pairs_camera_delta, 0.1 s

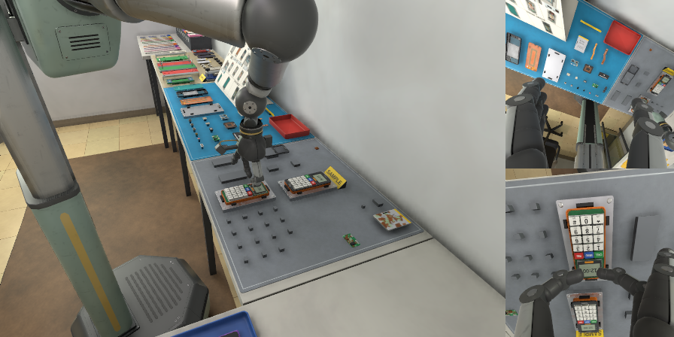R -3 32 843, 1 83 56, -36 -52 77, 17, tips 0 -17 131, 23 99 133, 0 17 133, -23 100 131. L -58 -543 1031, 0 83 56, 65 43 -63, 126, tips 0 76 145, 23 -74 147, 0 -74 147, -23 -74 147. Base. Camera 557, 0 -83 -56

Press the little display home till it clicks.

R: position x=+0 y=+0 z=+0 grip=-17 thumb thumb_x=+0 thumb_y=+42 thumb_z=+6 index index_x=+0 index_y=-65 index_z=+24 middle middle_x=+0 middle_y=-7 middle_z=+20 ring ring_x=+0 ring_y=-67 ring_z=+26 | L: position x=+0 y=+0 z=+0 rotation rx=+0.0 ry=+0.0 rz=+0.0 | base forward=+0 left=+0 turn_left=+0.0
